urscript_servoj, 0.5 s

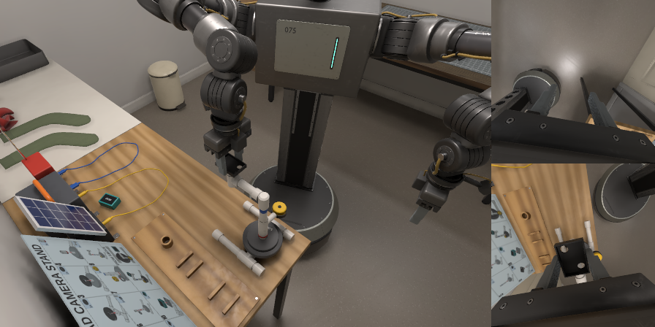R joints 121 10 -119 89 -67 31 102, 554 -112 1049, 1 1 -100, -91 41 -1, 47. L joints 117 49 -127 112 -69 11 41, 478 373 945, 0 0 -100, 95 -31 0, 60. Torso joints 714. Base. Camera 1012 91 1587, -64 -23 -73, -31 95 -2
servoj([2.1155, 0.1750, -2.0685, 1.5598, -1.1771, 0.5348, 1.7805]) # right
rq_move(146) # right
servoj([2.0427, 0.8518, -2.2126, 1.9480, -1.2070, 0.1838, 0.7173]) # left
rq_move(115) # left
set_torso([0.714])
set_base([0.000, 0.000, 0.0000])

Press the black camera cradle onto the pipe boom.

servoj([2.0937, 0.1656, -2.0765, 1.5447, -1.1701, 0.5271, 1.7740]) # right
rq_move(169) # right
servoj([2.0402, 0.8471, -2.2134, 1.9345, -1.2066, 0.1900, 0.7089]) # left
set_torso([0.712])
set_base([0.000, 0.000, 0.0004])
